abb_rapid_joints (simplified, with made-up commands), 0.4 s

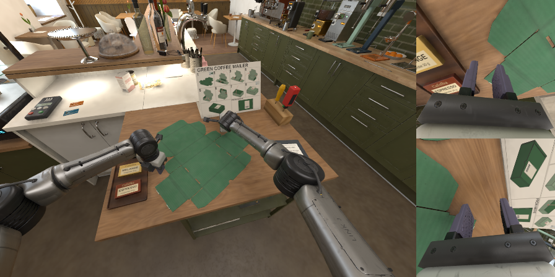R joints 76 11 -81 43 46 -48 -45, 817 -134 960, 71 -1 -71, 71 -1 71, 48. L joints 80 38 -89 94 82 -86 35, 556 192 956, 0 1 -100, -35 -93 0, 28. Torso joints 349. Base. Head -4 49. Camera 238 -6 1496, 66 -5 -75, -7 -100 0
T_ROB_R: MoveAbsJ [76.0,11.0,-80.6,42.8,45.7,-48.4,-44.9], v10, fine, tool0;
T_ROB_R: g_MoveTo 48.2;
T_ROB_L: MoveAbsJ [80.4,38.4,-88.5,94.0,82.1,-86.4,35.0], v10, fine, tool0;
T_ROB_L: g_MoveTo 28.4;
Set_torso [349.1];
Set_base [0.0,0.0,0.0];
Set_head [-4.2,48.6];

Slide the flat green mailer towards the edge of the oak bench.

T_ROB_R: MoveAbsJ [73.2,9.0,-80.8,38.5,44.2,-44.5,-45.1], v100, fine, tool0;
T_ROB_R: g_MoveTo 0.2;
T_ROB_L: MoveAbsJ [77.0,37.8,-89.4,92.4,79.3,-83.4,34.4], v100, fine, tool0;
T_ROB_L: g_MoveTo 0.4;
Set_base [-0.1,0.0,0.0];
